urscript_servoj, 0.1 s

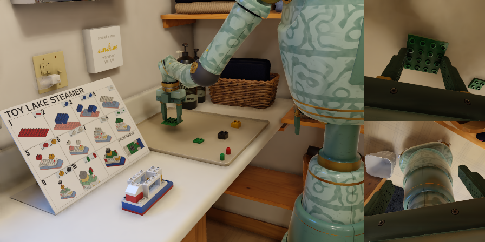R joints -1 2 -43 96 38 -114 80, 251 -35 14, 0 0 -100, 0 -100 0, 110. L joints 16 29 7 69 60 -108 -18, 401 487 56, 1 0 -100, -60 -80 -1, 57. Torso joints 528. Base. Camera -943 589 522, 94 -10 -34, -12 -99 -5
servoj([-0.0145, 0.0299, -0.7439, 1.6720, 0.6554, -1.9905, 1.4010]) # right
rq_move(0) # right
servoj([0.2786, 0.5041, 0.1233, 1.2082, 1.0465, -1.8789, -0.3197]) # left
rq_move(122) # left
set_torso([0.528])
set_base([0.000, 0.000, 0.0000])

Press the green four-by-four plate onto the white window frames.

servoj([0.0813, 0.5398, 0.2263, 1.4075, 1.1503, -1.9543, -0.2790]) # left
rq_move(147) # left
set_base([0.000, 0.000, 0.0003])
